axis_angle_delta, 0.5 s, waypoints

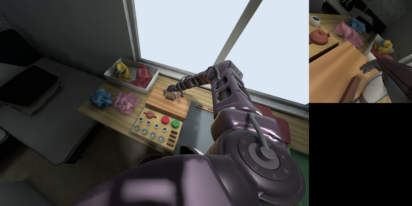R 521 -307 864, 0 1 -100, 71 71 1, 81, tips 13 -9 104, 20 87 105, 6 87 106, -8 34 56, -18 33 50. Base. Head -21 57. Camera 116 -28 1509, 50 -19 -84, -35 -94 0

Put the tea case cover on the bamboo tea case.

position: 0.0 -0.3 -2.3; rotation: -0.88 0.42 -0.23 0.5; thumb: 0.0 0.0 0.0; index: 0.0 0.0 0.0; middle: 0.0 0.0 0.0; ring: 0.0 0.0 -0.1; little: 0.0 0.0 0.0
base: 0.0 0.0 0.0
head: 0.1 0.0
